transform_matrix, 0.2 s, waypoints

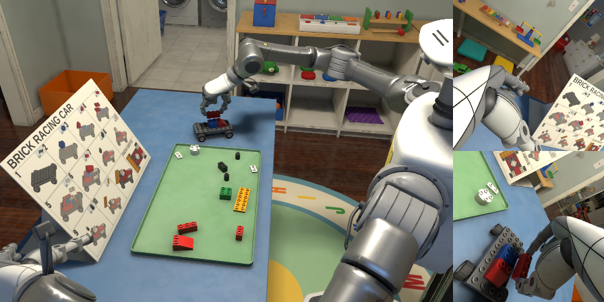R 733 -190 837, 24 -21 -95, 68 73 1, 26, tips 14 22 134, 17 80 135, 7 48 68, -11 47 60. L 537 579 995, 47 -79 -40, -77 -59 26, 104, tips 9 10 133, 25 -112 135, 6 -113 135, -11 -113 131. Camera 88 778 1459, 43 -71 -56, -85 -53 2
right matrix: -0.689 0.683 0.242 0.733 0.649 0.730 -0.213 -0.190 -0.323 0.010 -0.946 0.837; gripper: 0.026; thumb: 0.014 0.022 0.134; index: 0.017 0.080 0.135; middle: 0.007 0.048 0.068; ring: -0.011 0.047 0.060
left matrix: 0.437 -0.769 0.467 0.537 -0.186 -0.585 -0.789 0.579 0.880 0.258 -0.399 0.995; gripper: 0.104; thumb: 0.009 0.010 0.133; index: 0.025 -0.112 0.135; middle: 0.006 -0.113 0.135; ring: -0.011 -0.113 0.131

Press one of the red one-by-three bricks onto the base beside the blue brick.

right matrix: -0.687 0.686 0.238 0.732 0.652 0.727 -0.215 -0.189 -0.321 0.007 -0.947 0.827; gripper: 0.011; thumb: 0.016 0.038 0.131; index: 0.018 0.065 0.132; middle: 0.007 0.048 0.067
left matrix: 0.436 -0.769 0.467 0.537 -0.187 -0.585 -0.789 0.578 0.880 0.257 -0.399 0.995
